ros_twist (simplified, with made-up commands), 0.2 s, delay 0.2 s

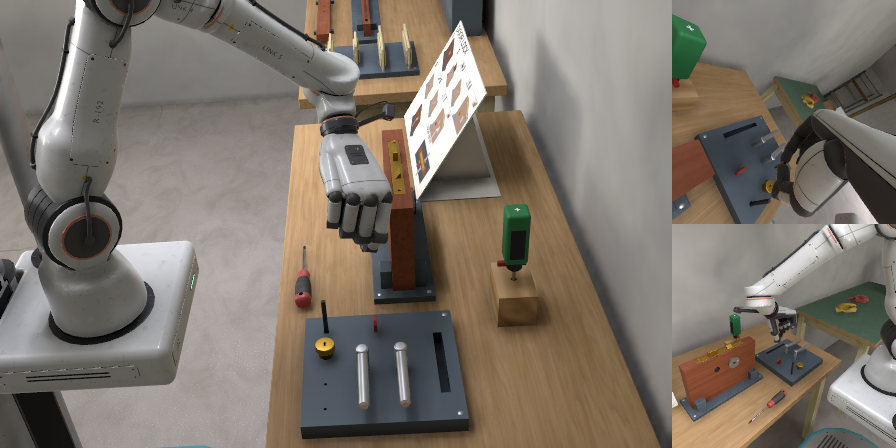R 485 108 205, -17 -19 -97, 41 -91 11, 0, tips 24 52 154, 26 78 157, 9 63 95, -15 59 84, -31 58 76. Base. Camera 504 -978 1021, -4 82 -57, 100 0 -8

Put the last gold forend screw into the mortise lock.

twist: {linear: {x: 0.107, y: 0.228, z: 0.079}, angular: {x: 0.00, y: 0.01, z: 0.93}}
gripper: {position: 0.000}
thumb: {thumb_x: 0.000, thumb_y: 0.000, thumb_z: 0.000}
index: {index_x: 0.000, index_y: 0.000, index_z: 0.000}
middle: {middle_x: 0.000, middle_y: 0.000, middle_z: 0.000}
ring: {ring_x: 0.000, ring_y: 0.000, ring_z: 0.000}
little: {little_x: 0.000, little_y: 0.000, little_z: 0.000}
cmd_vel: {linear: {x: 0.000, y: 0.000}, angular: {z: 0.00}}
